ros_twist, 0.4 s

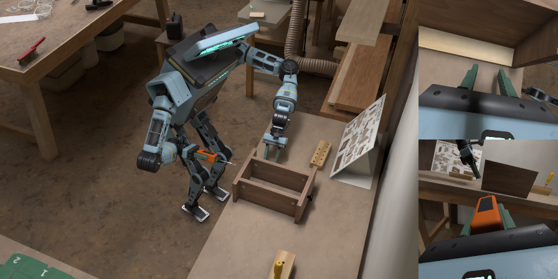R 250 -214 790, 97 23 2, 20 -89 41, 42. L 547 -74 835, 14 -54 -83, -97 -23 -1, 44. Base. Camera 1287 -1331 2312, -49 54 -68, 77 64 -5

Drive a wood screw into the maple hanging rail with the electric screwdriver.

right_twist: {linear: {x: 0.000, y: 0.000, z: 0.000}, angular: {x: 0.00, y: 0.00, z: 0.00}}
right_gripper: {position: 0.032}
left_twist: {linear: {x: -0.056, y: -0.027, z: 0.005}, angular: {x: -0.07, y: 0.00, z: -0.04}}
left_gripper: {position: 0.044}
cmd_vel: {linear: {x: 0.000, y: 0.000}, angular: {z: 0.000}}
